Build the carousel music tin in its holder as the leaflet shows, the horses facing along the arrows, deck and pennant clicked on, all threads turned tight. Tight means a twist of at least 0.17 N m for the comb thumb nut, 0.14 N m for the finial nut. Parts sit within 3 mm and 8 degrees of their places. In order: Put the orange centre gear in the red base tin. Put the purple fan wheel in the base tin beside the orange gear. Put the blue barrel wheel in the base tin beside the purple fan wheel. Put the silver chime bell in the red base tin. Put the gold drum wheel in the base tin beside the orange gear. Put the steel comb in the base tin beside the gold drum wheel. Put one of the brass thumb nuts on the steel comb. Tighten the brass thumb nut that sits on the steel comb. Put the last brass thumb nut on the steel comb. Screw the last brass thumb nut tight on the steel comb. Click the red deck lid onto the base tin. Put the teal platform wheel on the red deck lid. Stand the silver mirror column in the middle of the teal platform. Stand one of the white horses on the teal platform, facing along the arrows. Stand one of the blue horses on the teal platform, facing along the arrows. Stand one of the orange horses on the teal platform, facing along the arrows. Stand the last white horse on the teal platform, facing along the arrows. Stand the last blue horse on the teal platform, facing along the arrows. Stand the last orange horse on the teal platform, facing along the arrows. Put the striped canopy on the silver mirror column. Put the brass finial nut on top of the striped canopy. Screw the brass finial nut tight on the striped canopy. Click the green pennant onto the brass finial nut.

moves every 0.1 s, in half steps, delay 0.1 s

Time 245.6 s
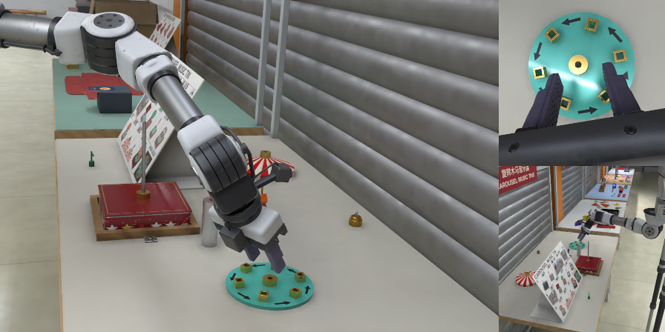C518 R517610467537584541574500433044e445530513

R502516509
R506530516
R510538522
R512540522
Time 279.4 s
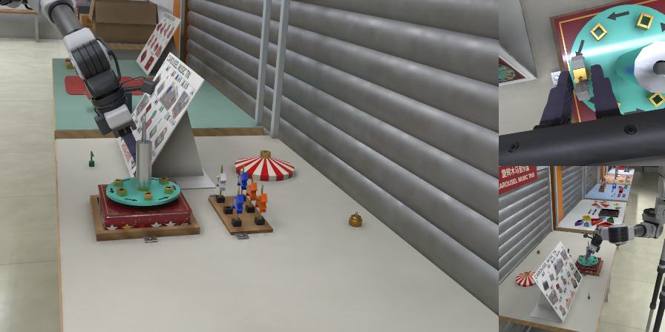C518 R453596550541590514531500405021e376511608

hold
hold
hold
hold
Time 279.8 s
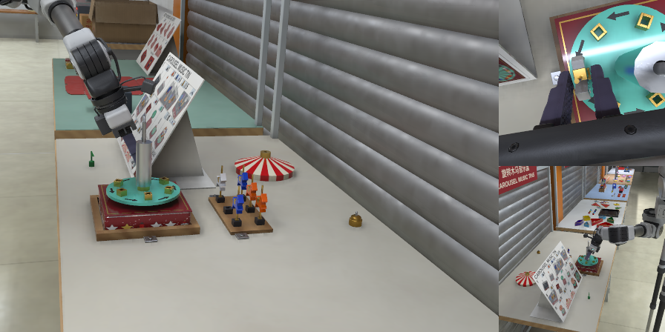C518 R453596550541590514531500405021e376511608

R496494499
R492484498
R487468496
R484454497501496498500
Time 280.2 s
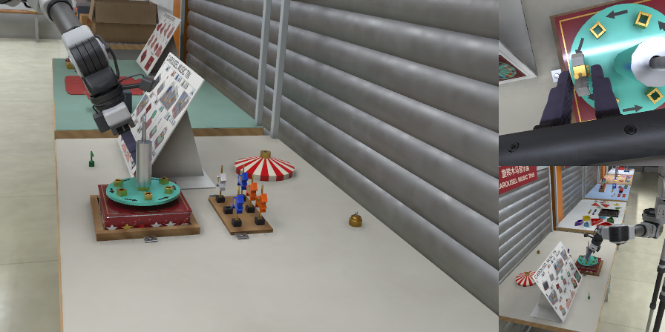C518 R452594549541590514531500405021e375510608

R491442504500486500500
R505436510500474500511
R532438518500460500500
R556444516499448502500
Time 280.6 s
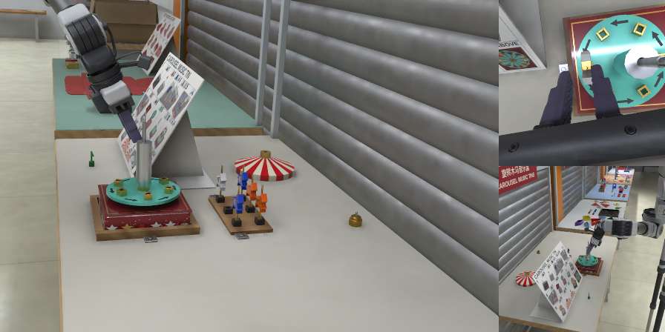C518 R452582550540590518543500410022e372502607

R576456503498442501500
R589468488498442501500
R595488475499444502500e626510447
R595504465499446502500
